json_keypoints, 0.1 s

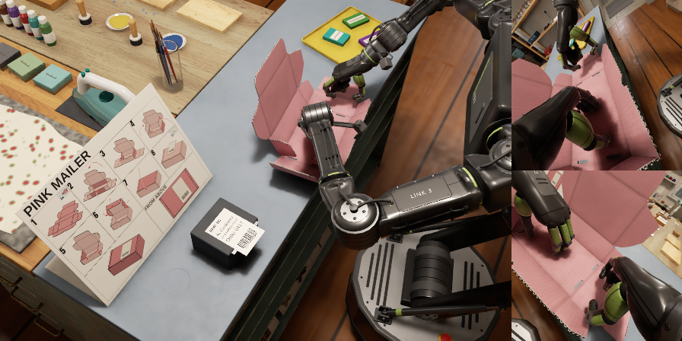R 406 -162 893, -4 20 -98, 98 17 -1, 28, tips 16 17 107, 16 77 107, 6 43 74, -10 40 66, -21 39 60. L 434 10 879, -1 5 -100, -7 100 5, 60, tips 15 -9 125, 21 -84 125, 4 -85 125, -13 -85 121, -27 -84 111. Base. Camera 341 941 1955, 18 -59 -79, -96 -28 -1
{"right": {"points": [411.3, -186.3, 1009.9, 382.3, -166.3, 892.7, 430.0, -157.9, 892.4], "thumb": [16.0, 16.9, 106.6], "index": [16.1, 77.3, 107.3], "middle": [5.9, 43.3, 74.1], "ring": [-10.1, 40.2, 66.1], "little": [-21.2, 38.9, 59.8]}, "left": {"points": [434.9, 3.9, 999.1, 431.1, 49.8, 881.3, 436.7, -29.8, 877.2], "thumb": [15.3, -9.5, 124.6], "index": [21.0, -84.0, 125.5], "middle": [3.9, -84.8, 125.1], "ring": [-12.6, -85.1, 121.3], "little": [-26.5, -84.1, 110.5]}, "base": [0.0, 0.0, 0.000]}

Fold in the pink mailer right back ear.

{"right": {"points": [416.5, -191.6, 1011.7, 386.6, -171.4, 894.6, 435.5, -162.3, 894.2], "thumb": [15.6, 14.3, 109.5], "index": [15.6, 80.8, 111.8], "middle": [5.9, 43.3, 74.0], "ring": [-10.1, 40.1, 66.6], "little": [-20.5, 38.1, 60.2]}, "left": {"points": [434.1, 1.8, 982.9, 428.7, 55.3, 867.7, 434.5, -27.9, 859.3], "thumb": [15.4, -9.2, 124.6], "index": [21.0, -89.7, 125.3], "middle": [4.0, -86.8, 126.4], "ring": [-12.6, -84.9, 121.3], "little": [-27.3, -87.4, 109.5]}, "base": [0.0, 0.1, 0.000]}
